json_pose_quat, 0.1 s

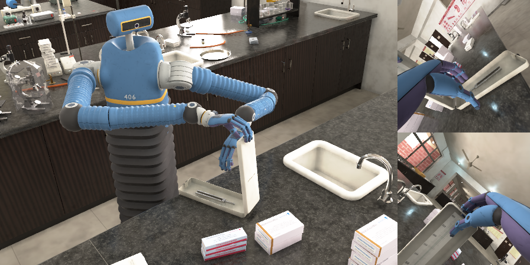R 547 595 335, 31 65 -69, 29 63 72, 40, tips 15 14 144, 23 68 142, 6 69 142, -10 70 137. L 406 520 126, 25 -9 -96, -90 34 -26, 64, tips 15 -2 143, 23 -81 142, 6 -81 142, -11 -82 137. Camera 1878 649 1125, -86 -15 -49, -14 99 -5
{"right": {"position": [0.547, 0.595, 0.335], "rotation": [0.087, 0.199, 0.897, 0.384], "gripper": 0.040, "thumb": [0.015, 0.014, 0.144], "index": [0.023, 0.068, 0.142], "middle": [0.006, 0.069, 0.142], "ring": [-0.010, 0.070, 0.137]}, "left": {"position": [0.406, 0.520, 0.126], "rotation": [0.077, -0.562, 0.816, -0.109], "gripper": 0.064, "thumb": [0.015, -0.002, 0.143], "index": [0.023, -0.081, 0.142], "middle": [0.006, -0.081, 0.142], "ring": [-0.011, -0.082, 0.137]}}

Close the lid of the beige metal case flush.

{"right": {"position": [0.524, 0.546, 0.330], "rotation": [0.091, 0.197, 0.889, 0.403], "ring": [-0.010, 0.069, 0.137]}, "left": {"position": [0.361, 0.551, 0.132], "rotation": [0.073, -0.563, 0.816, -0.107], "gripper": 0.083, "thumb": [0.015, 0.010, 0.141], "index": [0.023, -0.092, 0.142], "middle": [0.006, -0.092, 0.142], "ring": [-0.011, -0.093, 0.137]}}
